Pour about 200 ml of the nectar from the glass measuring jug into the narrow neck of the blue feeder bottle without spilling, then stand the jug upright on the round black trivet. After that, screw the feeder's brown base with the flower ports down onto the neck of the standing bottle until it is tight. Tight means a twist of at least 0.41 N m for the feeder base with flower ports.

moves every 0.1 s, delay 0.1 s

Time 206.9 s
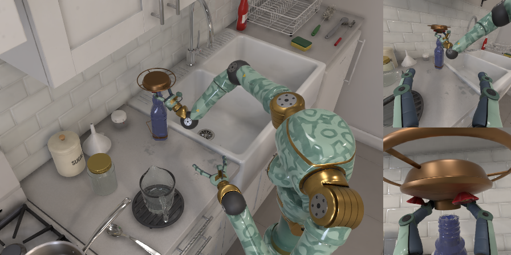C544 R468717528431448550559499581028t500481596i500519596e542696520 L514726444465507593594500535083t500550596i500451597e561747354

hold
hold
hold
hold
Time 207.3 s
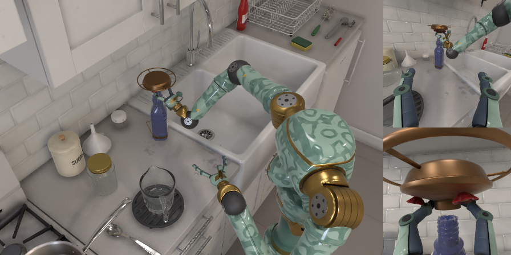C544 R469717528431448550559500581028t500481596i500519596e542696520 L514726444465507593594500535083t500550596i500451597e561747354

R500499499
hold
hold
hold
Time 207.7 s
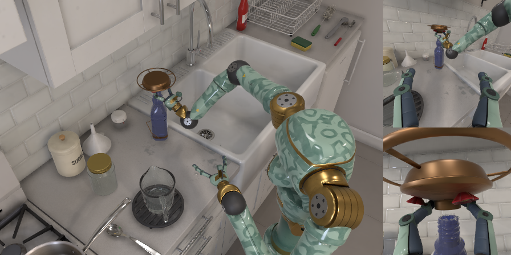C544 R468717528431448550559500581028t500481596i500519596e542696519 L514726444465507593594500535083t500550596i500451597e561747354

R502500499
R502502499
R502505499
R502506499
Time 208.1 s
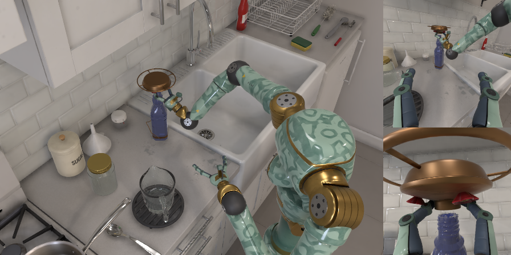C544 R468719528431448550559500581028t500481596i500519596e541697519 L514726444465507593594500535083t500550596i500451597e561747354

R501505499
R501504499
R501504499
R502504499
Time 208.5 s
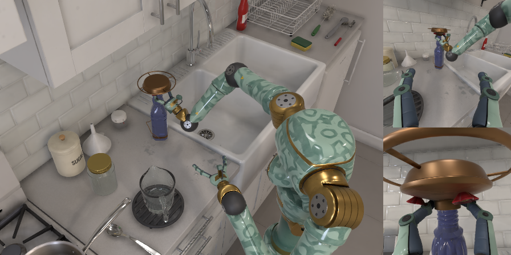C544 R468722528431448550559500581028t500481596i500519596e540698518 L514726444465507593594500535083t500550596i500451597e561747354

R502503499
R501502499
R501501499
hold
